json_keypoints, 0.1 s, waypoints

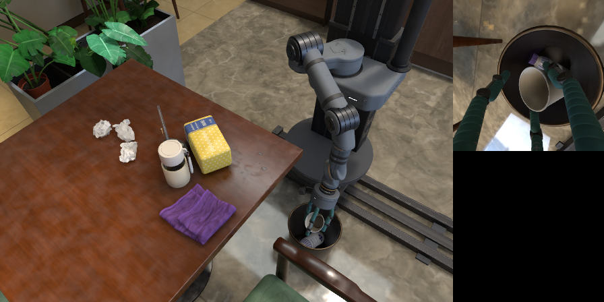R 437 174 267, 37 3 -93, -40 -90 -19, 81. Camera 1153 416 1626, -46 -45 -77, -64 77 -6
{"arm": {"points": [393.0, 171.0, 378.3, 457.7, 219.3, 276.3, 417.2, 129.0, 257.5]}}

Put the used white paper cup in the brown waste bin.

{"arm": {"points": [392.9, 173.2, 340.5, 457.3, 221.3, 238.2, 416.7, 131.5, 219.6]}}
